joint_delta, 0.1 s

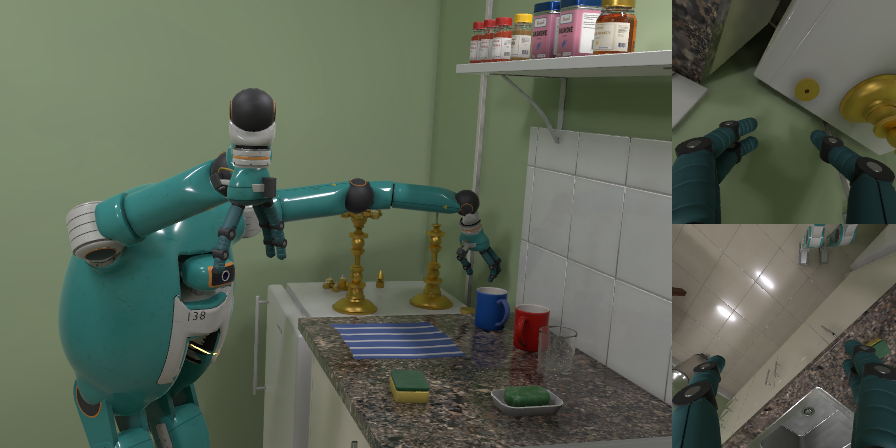R joints 133 5 96 70 73 114 39, 510 -321 367, 0 0 -100, 0 100 0, 126, tips 0 -75 146, 12 74 147, -12 74 147. L joints 89 82 -89 35 -90 71 145, 492 772 146, 8 43 -90, -98 18 0, 58, tips 0 38 146, 12 -37 147, -12 -37 147. Torso joints 463. Base. Camera 1274 -1291 633, -52 84 -17, 85 53 4

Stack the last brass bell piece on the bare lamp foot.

R500500500499500500500500 L442486493493506474593501t500500500i500500500m500500500
